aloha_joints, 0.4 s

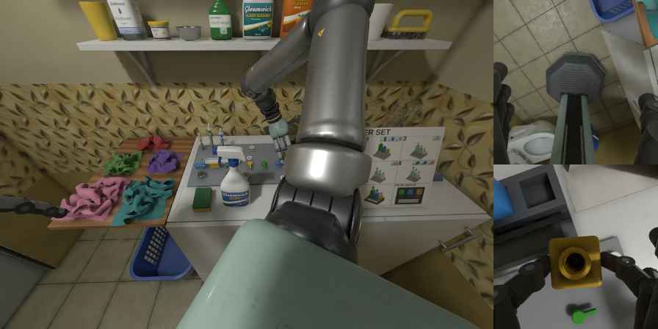R joints -12 134 -30 103 -72 31 -14, 215 -654 978, -48 -14 -87, -29 96 1, 44, tips 0 -32 145, 23 78 145, 0 30 146, -23 78 145. L joints 143 10 -117 96 -69 50 -98, 484 28 1132, 0 0 -100, 0 -100 0, 126, tips 0 76 145, 23 -74 147, 0 -74 147, -23 -74 147. Torso joints 672. Base. Head -61 42. Camera 95 -76 1405, 36 -64 -68, -87 -49 0
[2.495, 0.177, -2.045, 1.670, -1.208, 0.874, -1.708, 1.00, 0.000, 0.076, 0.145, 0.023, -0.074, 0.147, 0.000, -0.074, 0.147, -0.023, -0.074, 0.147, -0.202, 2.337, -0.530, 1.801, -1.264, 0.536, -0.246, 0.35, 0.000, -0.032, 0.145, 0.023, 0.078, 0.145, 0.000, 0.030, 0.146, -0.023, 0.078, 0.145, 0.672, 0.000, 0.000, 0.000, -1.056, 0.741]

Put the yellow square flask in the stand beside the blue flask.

[2.493, 0.177, -2.045, 1.672, -1.207, 0.871, -1.707, 1.00, 0.000, 0.076, 0.145, 0.023, -0.074, 0.147, 0.000, -0.074, 0.147, -0.023, -0.074, 0.147, -0.239, 2.323, -0.646, 1.661, -1.236, 0.705, -0.137, 0.23, 0.000, -0.016, 0.141, 0.023, 0.078, 0.145, 0.000, 0.006, 0.139, -0.023, 0.078, 0.146, 0.673, 0.000, 0.000, 0.000, -1.056, 0.741]
